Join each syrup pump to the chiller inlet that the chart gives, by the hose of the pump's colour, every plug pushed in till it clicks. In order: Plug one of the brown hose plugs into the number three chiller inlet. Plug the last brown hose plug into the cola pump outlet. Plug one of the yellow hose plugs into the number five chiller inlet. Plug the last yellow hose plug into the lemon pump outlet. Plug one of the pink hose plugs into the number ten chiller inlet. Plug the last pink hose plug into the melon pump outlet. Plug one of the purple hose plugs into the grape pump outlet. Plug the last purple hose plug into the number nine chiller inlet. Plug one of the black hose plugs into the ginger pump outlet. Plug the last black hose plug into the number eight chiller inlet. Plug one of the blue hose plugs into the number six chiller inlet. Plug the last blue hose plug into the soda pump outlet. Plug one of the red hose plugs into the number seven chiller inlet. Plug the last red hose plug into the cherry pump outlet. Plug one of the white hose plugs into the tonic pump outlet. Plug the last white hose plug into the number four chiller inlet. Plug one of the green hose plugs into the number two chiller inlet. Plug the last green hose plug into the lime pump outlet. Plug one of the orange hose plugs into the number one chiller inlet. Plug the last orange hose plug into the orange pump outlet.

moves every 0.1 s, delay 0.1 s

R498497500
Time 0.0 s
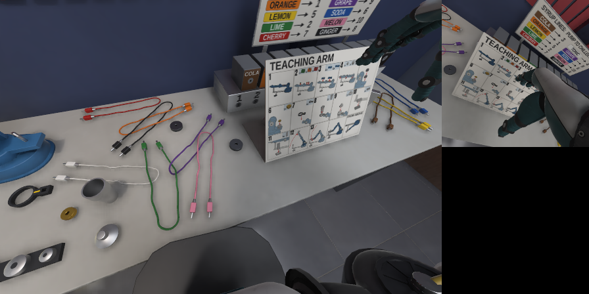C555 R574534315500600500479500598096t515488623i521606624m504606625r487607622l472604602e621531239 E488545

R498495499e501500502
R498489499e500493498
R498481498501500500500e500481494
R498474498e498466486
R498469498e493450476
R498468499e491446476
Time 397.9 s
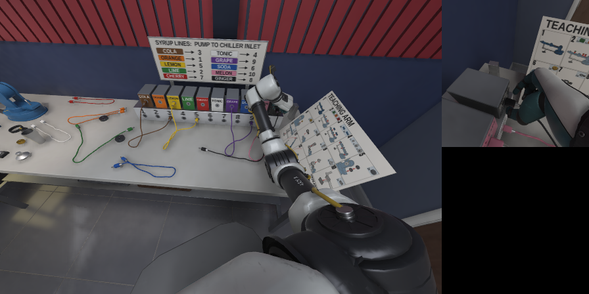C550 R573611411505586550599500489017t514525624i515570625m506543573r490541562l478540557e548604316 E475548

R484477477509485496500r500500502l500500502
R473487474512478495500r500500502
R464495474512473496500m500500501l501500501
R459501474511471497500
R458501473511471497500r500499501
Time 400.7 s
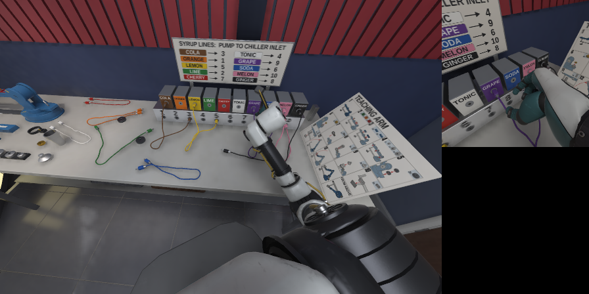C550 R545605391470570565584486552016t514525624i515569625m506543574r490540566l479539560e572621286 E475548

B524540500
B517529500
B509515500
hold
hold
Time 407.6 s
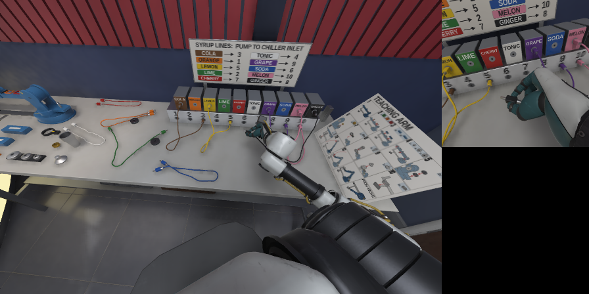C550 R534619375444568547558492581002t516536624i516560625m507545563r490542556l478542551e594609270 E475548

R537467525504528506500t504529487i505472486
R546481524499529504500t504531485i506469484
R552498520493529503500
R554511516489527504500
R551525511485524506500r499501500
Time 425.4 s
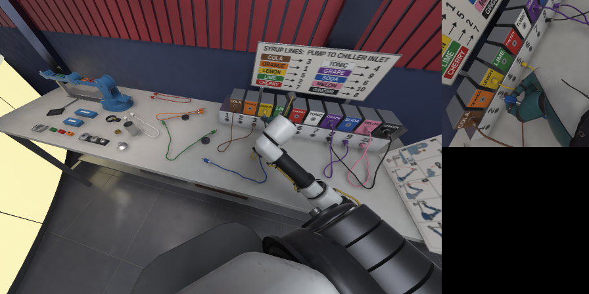C550 R548605378462543582588543519004t517532624i517557626m507545562r490543556l478542551e587613280 E475548

hold
hold
hold
R499498498500501500500
R510498501500506498500
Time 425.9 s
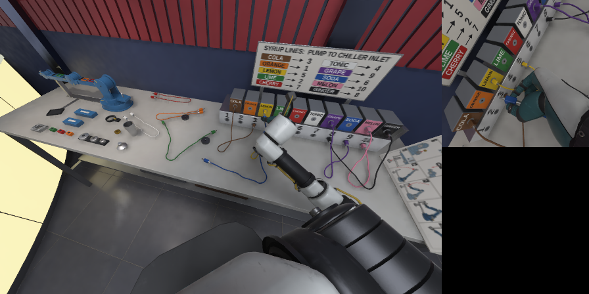C550 R548606378462543582588543519004t517532624i517557626m507545562r490543556l478542551e586613279 E475548

R524499503500512496500
R540499504501518493500
R550500504500521490500
R555502503498521487500
R555507503494520484500t502519494i503480492
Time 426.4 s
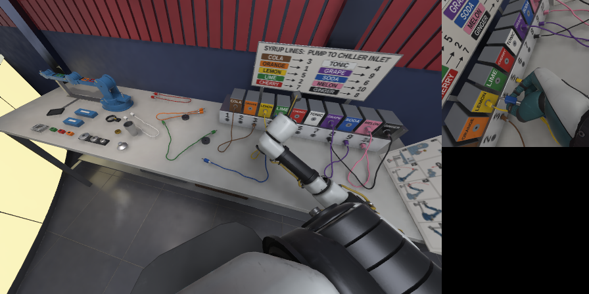C550 R564606380484545588594535499004t517532624i517557626m507545562r490543556l478542551e590609280 E475548

R552517502490517484500t503522492i504477490
R546527501486513486500t503525490i502473487
R540537500483509489500t505528488i502470484
R534545501481505493500t505532486i507468483
R528551504481501497500t505533484i507467481
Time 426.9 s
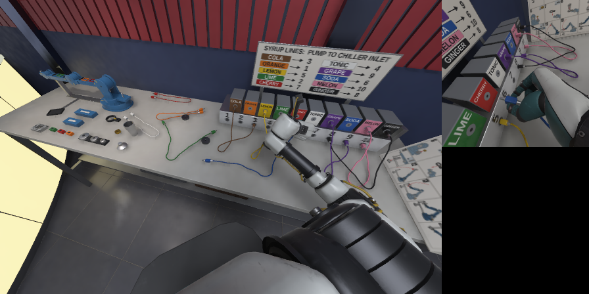C550 R591617380519561577595508471003t516533624i516556626m507545562r490543556l478542551e590608282 E475548

R523551508482499500500
R515539510487497502500
R508525510492497502500
R503511506
R501503502
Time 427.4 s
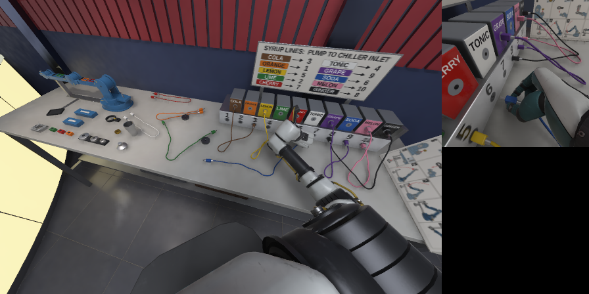C550 R601639383518578560596500471002t517533624i516556626m507545562r490543556l478542551e584612284 E475548

Rt503525490i505473487
Rt502517494i503480492m500501499r500501499
Rt502514495i503483493
hold
Rm500500501
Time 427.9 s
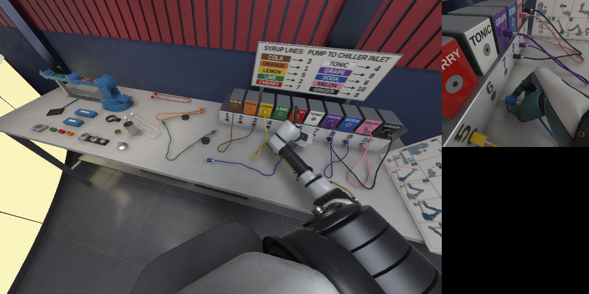C550 R602641384517579559596500472004t517533624i516557626m507545562r490544555l478542551e584612284 E475548

hold
R500497499
hold
Rt501516495i502484494r500500501
hold
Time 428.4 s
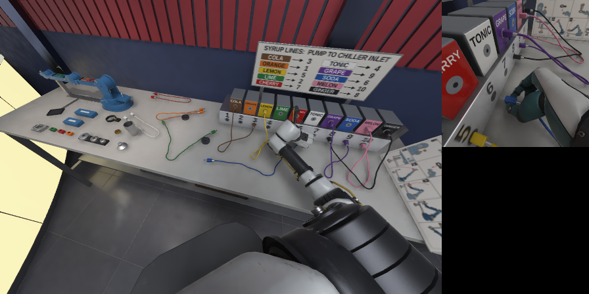C550 R602641384517579559596500472004t517532624i517556626m507546562r490544555l478542551e584612284 E475548

hold
R500499503498501500500
R501500506497501501500
R501500508497501501500
R501499507
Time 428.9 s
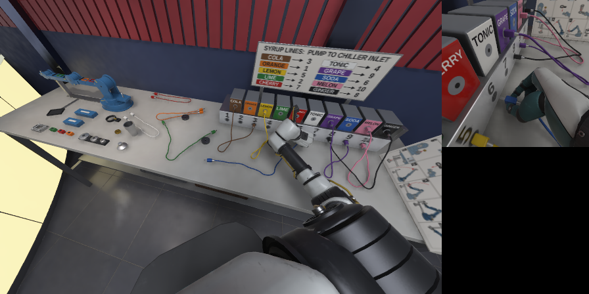C550 R602641385517580557596500471004t517532624i516556626m507546562r490544556l478542551e582612286 E475548

R501498506
R501498504
R501498503
R501498503
R500498504
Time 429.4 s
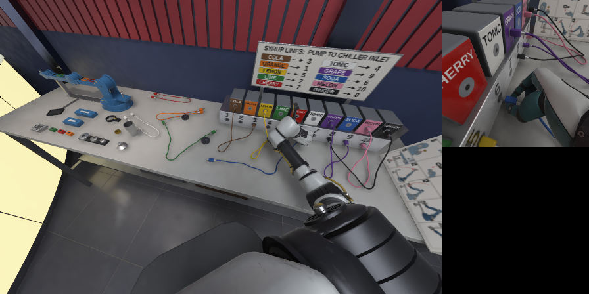C550 R603642388517581556596500471004t517532624i516556626m507546562r490544556l478542551e579613289 E475548

R500498503
R500498503t501517495i503482493
R500498502t502521493i504478490
Rt503524491i505475488
Rt504527489i506472486
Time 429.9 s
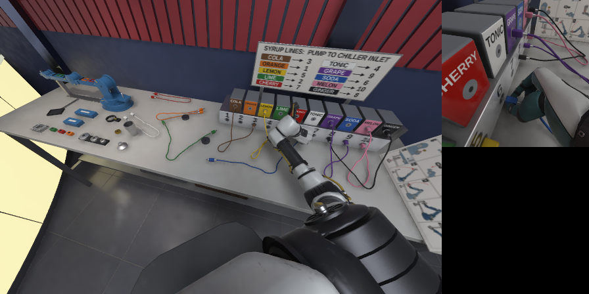C550 R604642390517581556596500470004t515532624i516557626m507546562r490544556l478542551e579613291 E475548

Rt504530487i506469483
R499498502501501500500t505535484i507465480
R498498504501503500500t506535483i508465479
R498498506500505500500t506535483
R497499507500506500500
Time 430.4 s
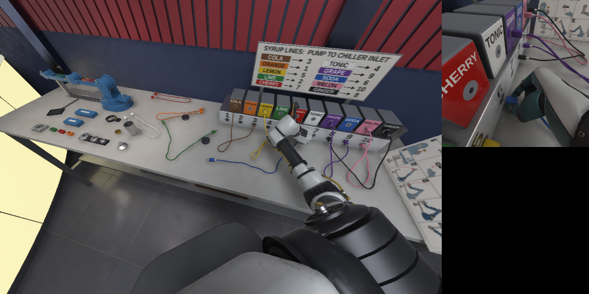C550 R604641390519581556595500469003t514533624i516556626m507546562r490544556l478542551e577613292 E475548

R498499507500507500500
R498499507501506500500
R498498508501505500500
R498498508501504500500
R498499508501503500500
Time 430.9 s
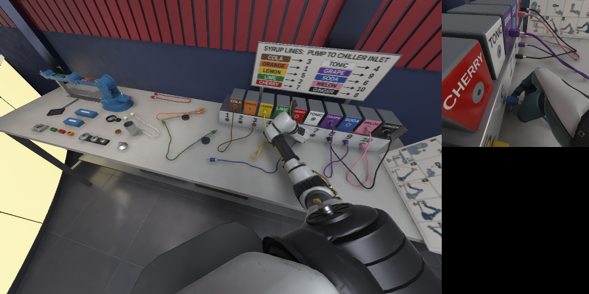C550 R604642392524581553591500459002t513534623i516557626m507546562r490544556l478542551e571614298 E475548

Rt509532485
hold
hold
R499497508501501500500
R499496509501503500500
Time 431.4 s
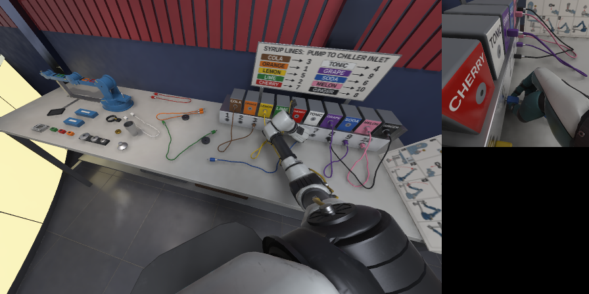C550 R604642393526581552590500455002t512535623i516558626m507546563r490544556l478542551e569613300 E475548

R499496510501504500500t507532484i508463478
R498497510500504500500
R497497509501503500500
R497497510501503500500
R497497510502502500500
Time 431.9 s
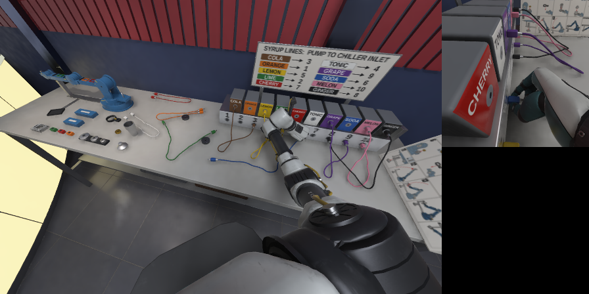C550 R604641394530582549586499449000t510537622i516559626m507546563r490544556l478542551e565612304 E475548

R497497510502502500500
hold
hold
R498497508501499500500
hold
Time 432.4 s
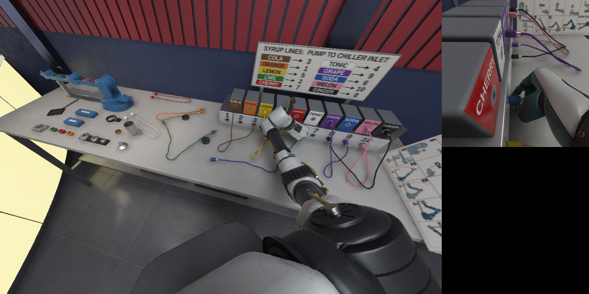C550 R604641395532581549584500446000t508539621i515560626m507546563r490544556l478542551e562611306 E475548

hold
hold
R499498504501491500500t506515495i504478492
R501498501501484500500t500499500i500499500
R502499498501480500500t500498500i500502500
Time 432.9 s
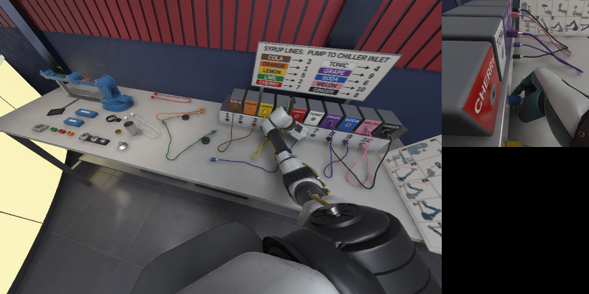C550 R604641394529582550587499451000t508538621i516561627m507546563r490544556l478542551e563612305 E475548

R502499496501481500500t500496500i499503500
R500499495500487500500t502490501i499509499m500500502r500499502l500499501
R499497496t505487502i499509498m500498506r500498506l501498505
R497491495t506490503i500504499m500499504r500499504l500499504
R497485492t505497502m500499506r500497504l501498504
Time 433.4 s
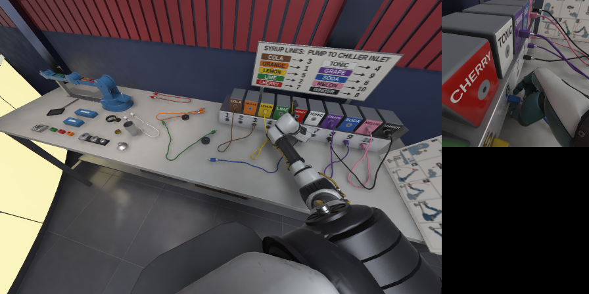C550 R604641393517581556596500471017t511526623i514571625m507544567r490542560l478540554e575613293 E475548

R496477488i501498500m500501504r500498503l501499504
R494471485500499499500t501502500i500498500m499501504r500498503l501499504
R490459485499494495500m499500502r500500502
R484450488497487491500m500500502r500500502
R476447495497481490500
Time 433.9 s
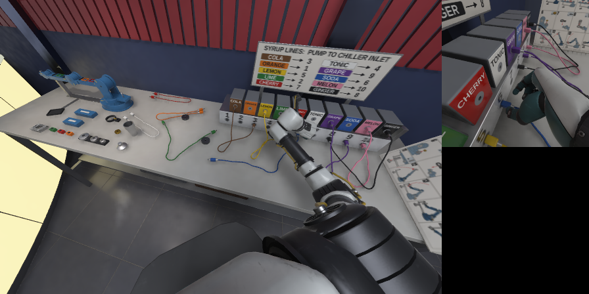C550 R601627387518581556597495476017t514525624i515569626m506544572r490540565l479539559e583609290 E475548

R469451503499477492500m500500502
R460460508501474495500
R453470510501471497500m500499501
R447482509500469500500
R444489507500469502500
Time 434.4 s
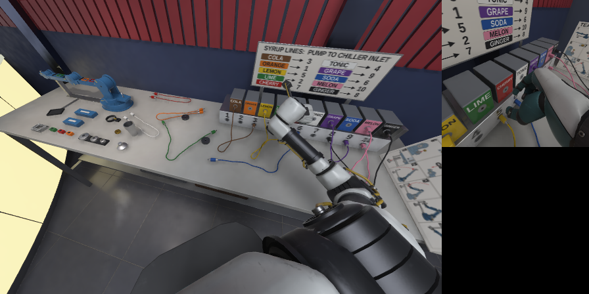C550 R582607390501580560597484519016t514525624i515569626m506544574r490540565l479539559e591602289 E475548

R442494504500470503500
R443497502501471504500
R448498501502474504500
R457500499502479504500
R473499499501487503500
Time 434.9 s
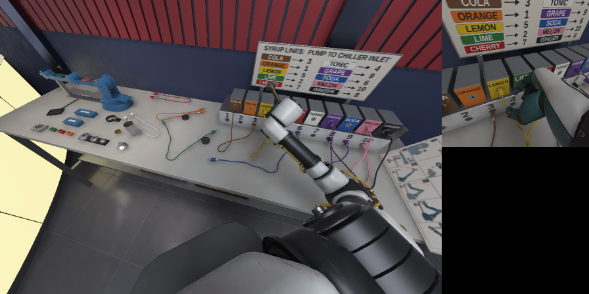C550 R554606391470579554578488562016t514525624i515569626m506543574r490540566l479539559e590604288 E475548

R488499499
hold
hold
hold
B497503504
B490511516
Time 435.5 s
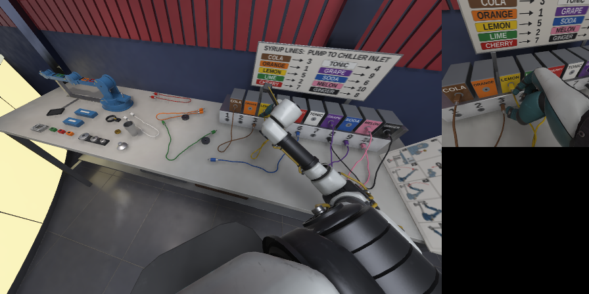C550 R549606391464578551573489567016t514525624i515569626m506543574r490540566l479539559e589606287 E475548

B479521532
B470529544
B467532549
R499497496501500500500 B470529545
R502501502 B478522533
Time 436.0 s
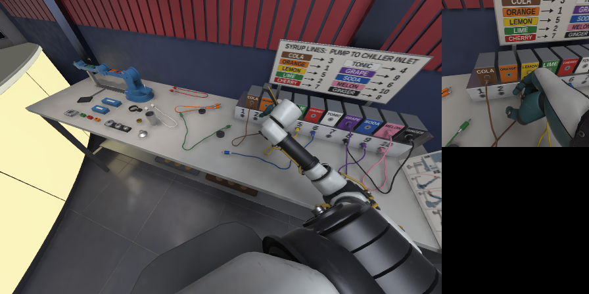C550 R549605390464578552573489567016t514525624i515569626m506543574r490540566l479539559e589606287 E475548

B489511517
hold
hold
hold
hold
